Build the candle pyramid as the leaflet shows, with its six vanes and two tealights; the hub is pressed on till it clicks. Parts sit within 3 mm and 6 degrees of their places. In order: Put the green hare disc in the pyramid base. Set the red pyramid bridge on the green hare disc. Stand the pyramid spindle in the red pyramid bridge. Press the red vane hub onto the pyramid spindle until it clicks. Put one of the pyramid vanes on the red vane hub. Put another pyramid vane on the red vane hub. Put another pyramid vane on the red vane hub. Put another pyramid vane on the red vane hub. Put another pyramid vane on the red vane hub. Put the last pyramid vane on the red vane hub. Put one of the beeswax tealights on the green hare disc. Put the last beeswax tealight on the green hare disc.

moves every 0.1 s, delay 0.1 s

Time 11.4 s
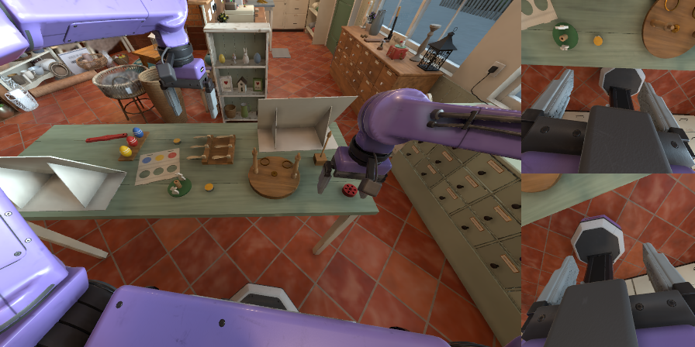C551 R553596311500600500599500487094e612527253 L456571359500600500599500487094e429513280

hold
R500498500 L500498500
R500492500e500492500 L500492500e500492500
R500484500e500484500 L500484500e500484500
R500476500e500476500 L500475500e500477500
R500470499e499473498 L500470499e501475500
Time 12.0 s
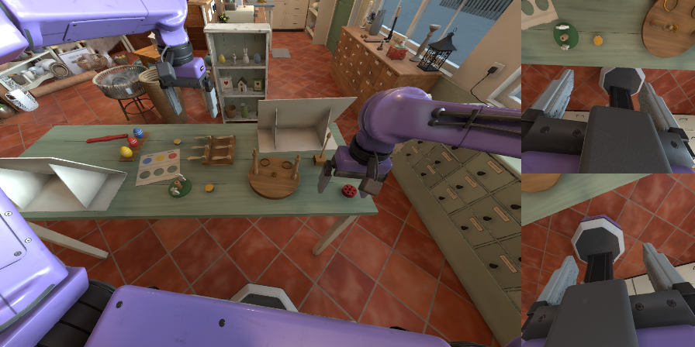C551 R553596311500600500599500487094e612527253 L456571359500600500599500487094e429513280

R500471499e499474499 L500471499e501475499
R500473500e500475499 L500474500e500475500
R500475500e500475500 L500475500e500475500
R500474500e500474500 L500474500e500475500
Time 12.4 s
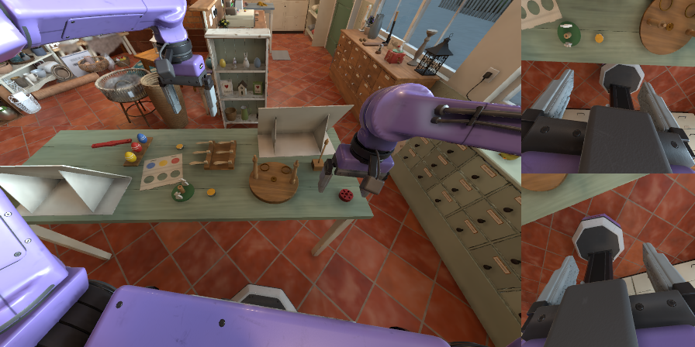C551 R553595311500600500599500487094e612527253 L456570359500600500599500487094e429513280

R500476500e500475500 L500475500e500475500
R500476500e500476500 L500475500e500475500
R500476500e500476501 L500476500e500476500
R500477500e500476501 L500477500e500476500
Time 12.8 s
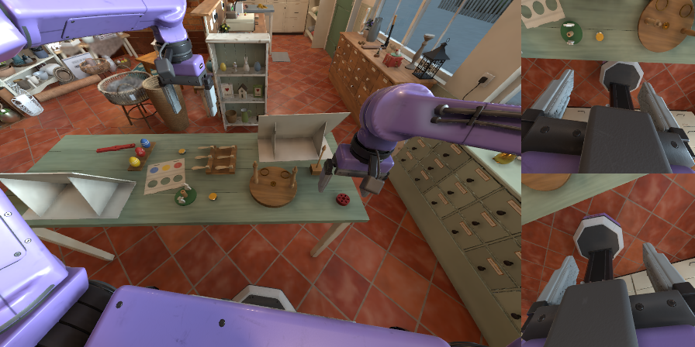C551 R553595311500600500599500487094e612527253 L456569359500600500599500487094e429513280

R500482500e501478502 L500482500e499476500
R500489500e501484502 L500489500e499483501
hold
hold
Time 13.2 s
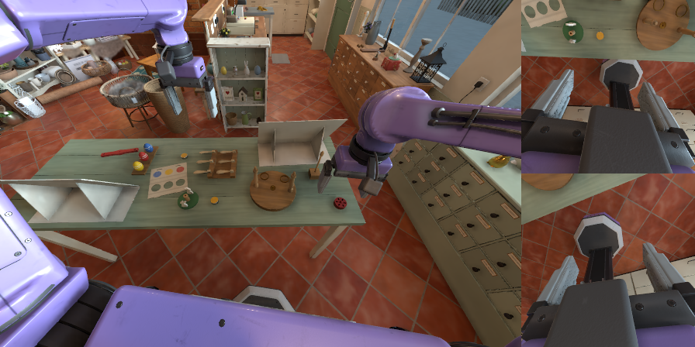C551 R553597311500600500599500487094e612527253 L456571359500600500599500487094e429513280

hold
hold
hold
hold
B500500503
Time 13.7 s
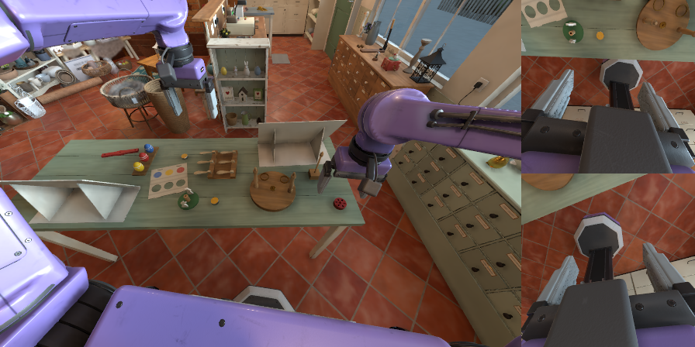C551 R553596311500600500599500487094e612527253 L456571359500600500599500487094e429513280

B500500509
B500500518
B500500527
L498500499 B500500536
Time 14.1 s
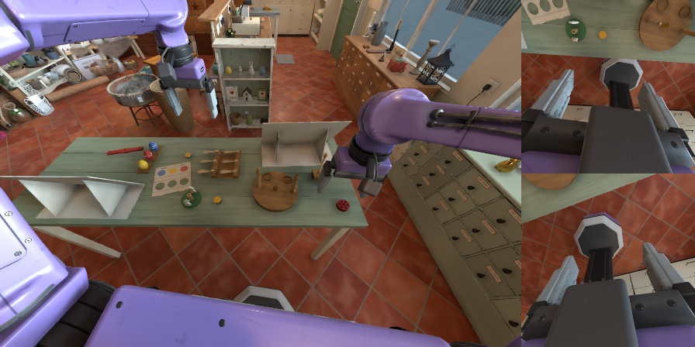C551 R552597311500600500599500487094e612527252 L456571359500600500599500487094e429513281

R498499500 B500500544
L498500499 B500500551
B500500557
R499500500 L499500500 B500500564
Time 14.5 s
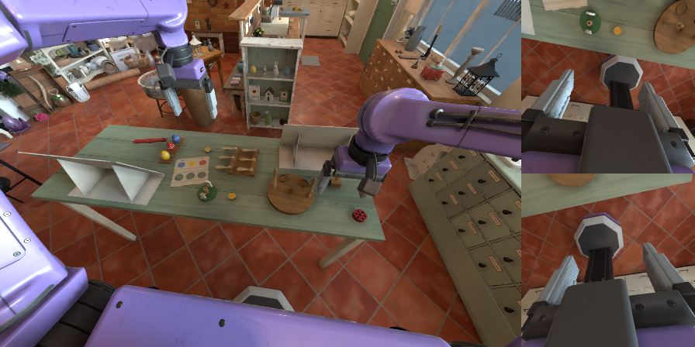C551 R552596311500600500599500487094e613527251 L456571359500600500599500487094e430513281

B500500570
B500500574
B500500578
L499499499 B500500582
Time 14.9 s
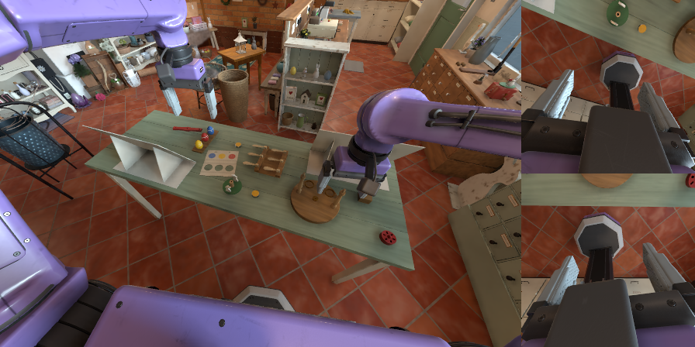C551 R552596311500600500599500487094e613527250 L456571359500600500599500487094e430513282

L499499499 B500500585
B500500586
B500500586
B500500586
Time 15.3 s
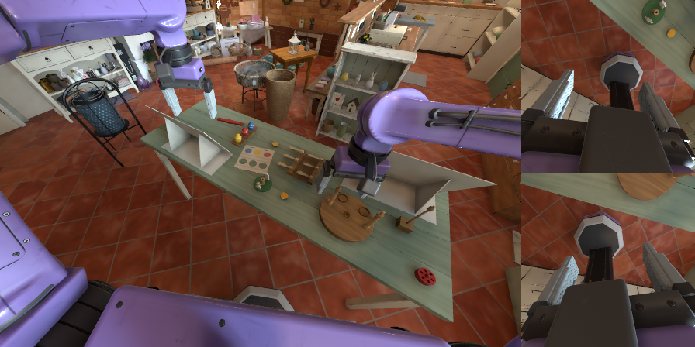C551 R552596311500600500599500487094e612527253 L456571359500600500599500487094e428513279

B500500585
B500500583
B500500580
B500500576
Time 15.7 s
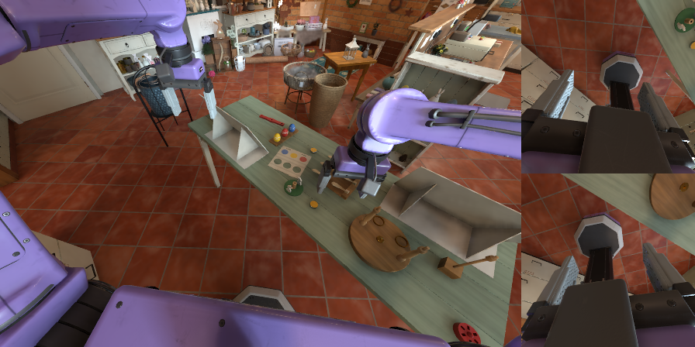C551 R552596311500600500599500487094e612527253 L456571359500600500599500487094e428513279

B500500571
B500500565
B500500559
L501500500 B500500553
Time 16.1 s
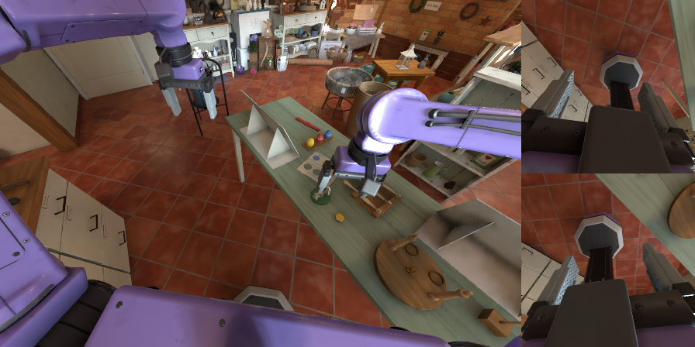C551 R552596311500600500599500487094e613527251 L456571359500600500599500487094e430513281

B500500546
L501500500 B500500538
R501500499 B500500529
L502499500 B500500520
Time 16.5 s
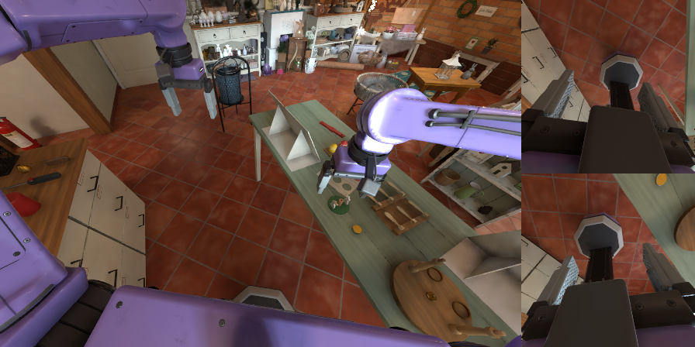C551 R552596311500600500599500487094e612527252 L456571359500600500599500487094e429513280

B500500512
R502500500 B501500504
L502500500 B505500500
B513500499
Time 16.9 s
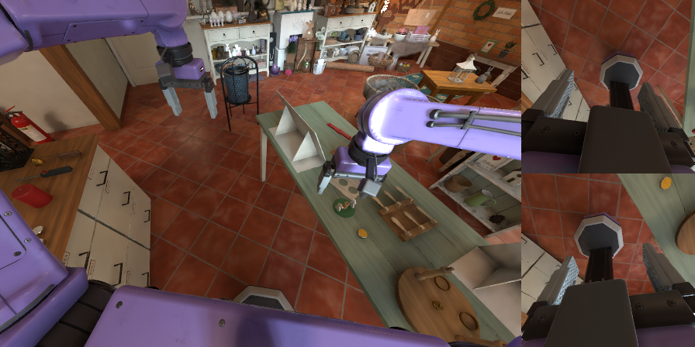C551 R553596311500600500599500487094e612527253 L456571359500600500599500487094e429513280

B521500500
L500502504 B529500500
B536500500
B543500500
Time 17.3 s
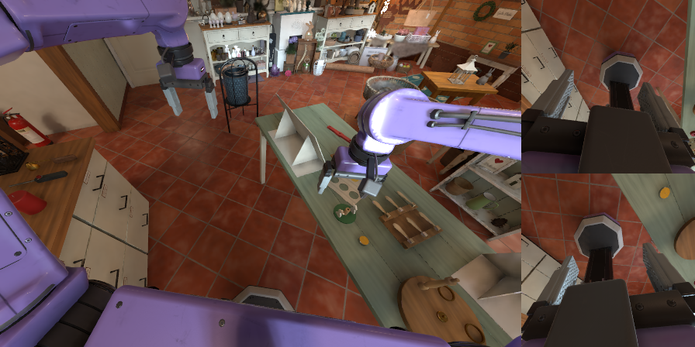C551 R553596311500600500599500487094e612527254 L456571359500600500599500487094e429513280

B549500500
B555500500
B560500500
B564500500
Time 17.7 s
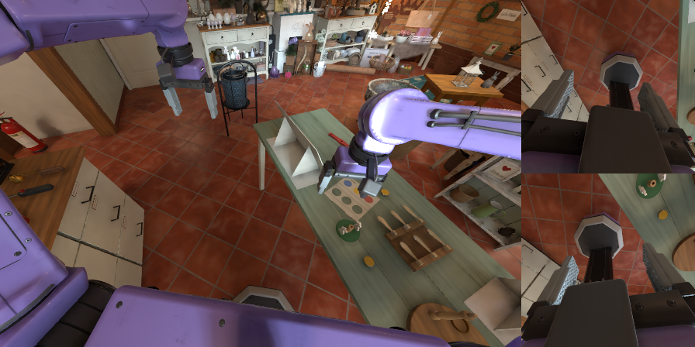C551 R553596311500600500599500487094e612527251 L456571359500600500599500487094e428513277

B568500500
B571500501
R500500500 B574500501
B575500500
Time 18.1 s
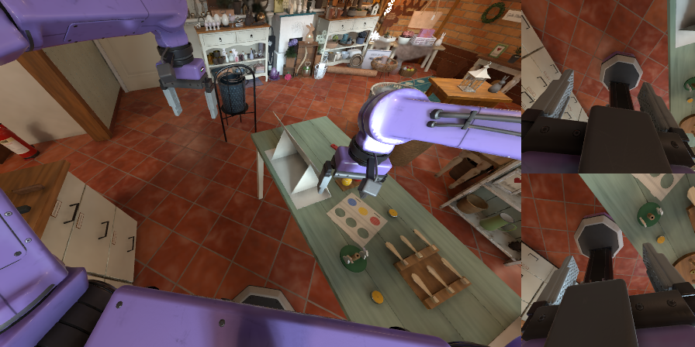C551 R553596311500600500599500487094e612527250 L456571359500600500599500487094e428513276

B575500500
B574500500
B573500501
B571500501
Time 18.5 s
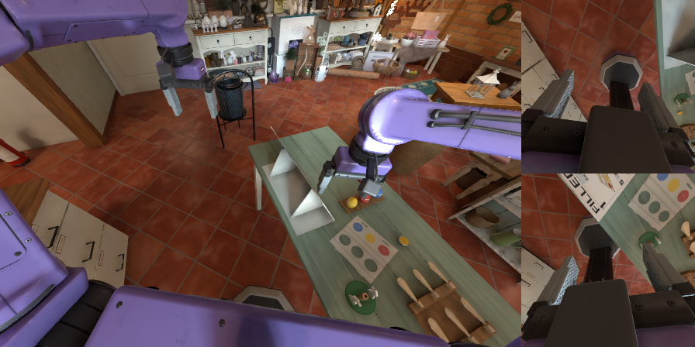C551 R553596311500600500599500487094e612527253 L456571359500600500599500487094e429513280

B568500501
B564500500
B560500500
B554500500
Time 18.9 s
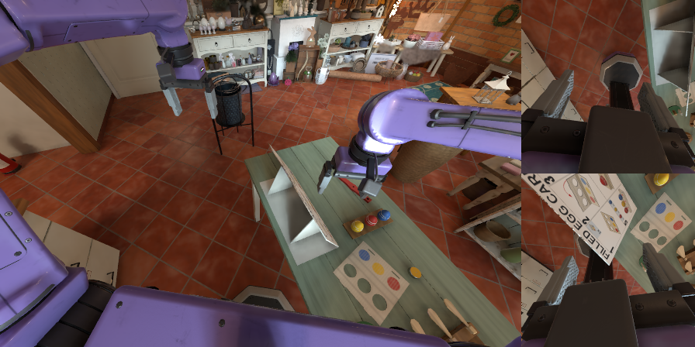C552 R553597311500600500599500487094e612527250 L456571359500600500599500487094e428513276

B548500500
B542500500
B536500500
B528500500
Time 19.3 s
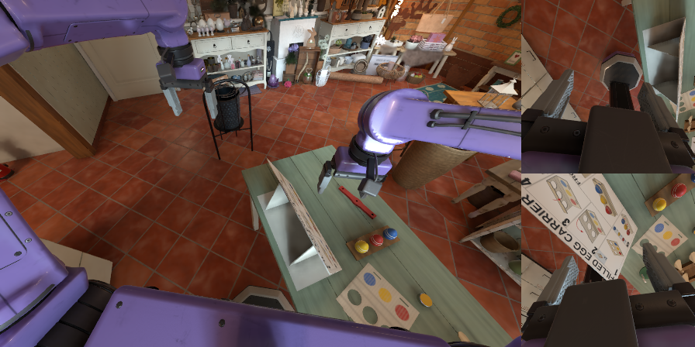C552 R553597311500600500599500487094e612527253 L456571359500600500599500487094e429513279

B520500500
B512500500
hold
B501500496
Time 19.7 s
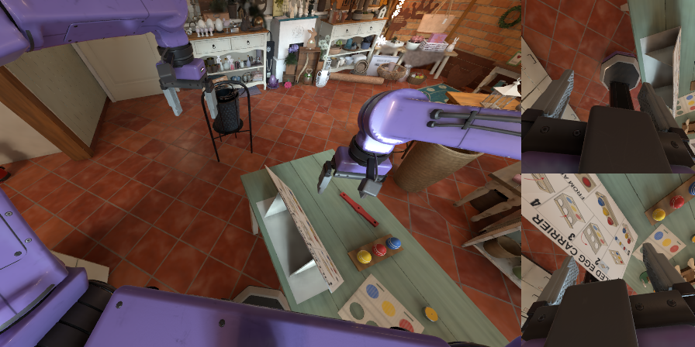C552 R553597311500600500599500487094e612527252 L456572359500600500599500487094e429513279

B500500490
B500500481
B500500474
B500500467
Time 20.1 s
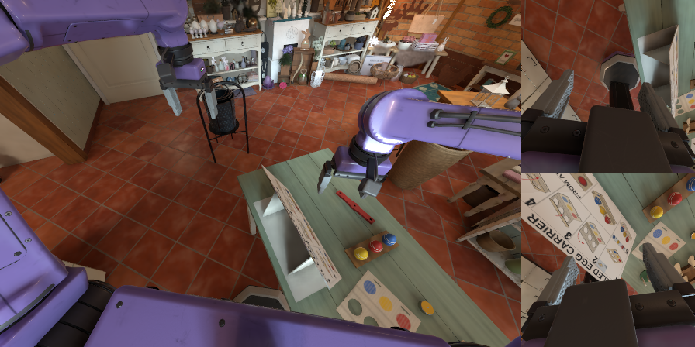C551 R553596311500600500599500487094e612527255 L456571359500600500599500487094e429513279

L502500500 B500500461
B500500454
R501499498 B500500448
R501500499 B500500442
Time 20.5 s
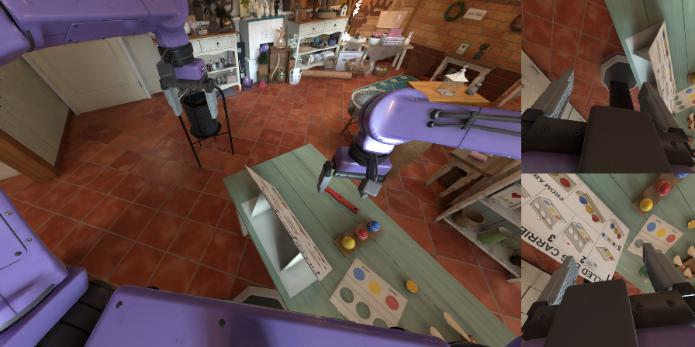C551 R553596311500600500599500487094e612527255 L457571359500600500599500487094e428513279

B500500436
L501500500 B500500431
B500500427
L501499500 B500500424
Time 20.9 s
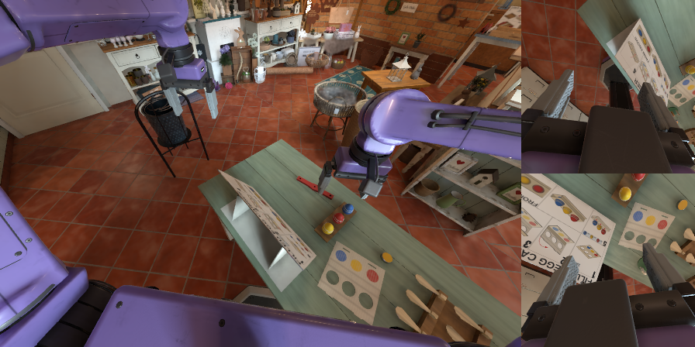C551 R553597311500600500599500487094e611527256 L457571359500600500599500487094e427513278

B500500420
B500500417
R501500499 B500500415
L501500499 B500500414
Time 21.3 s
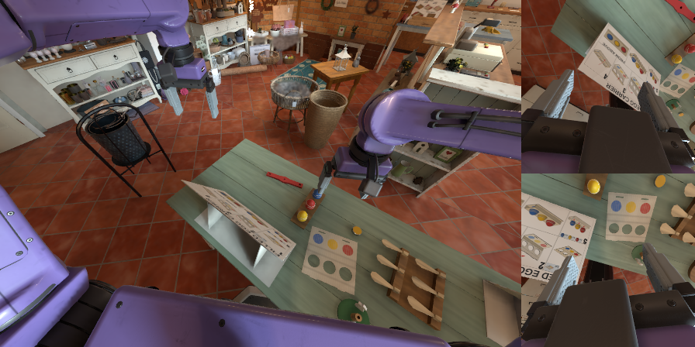C551 R553597311500600500599500487094e612527253 L457571359500600500599500487094e429513280

B500500412
B500500412
B500500412
B500500413
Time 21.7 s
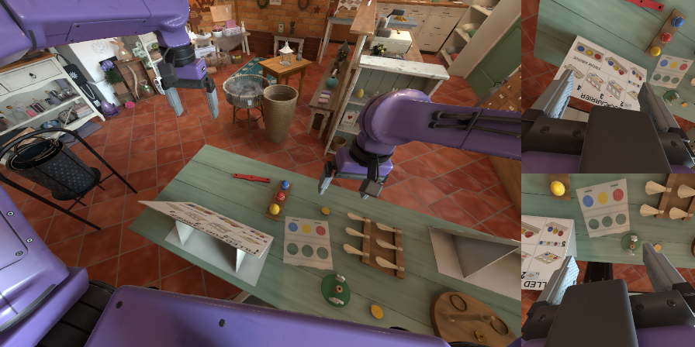C551 R553597311500600500599500487094e611527256 L457571359500600500599500487094e427513278

B500500414
B500500417
B500500420
B500500423
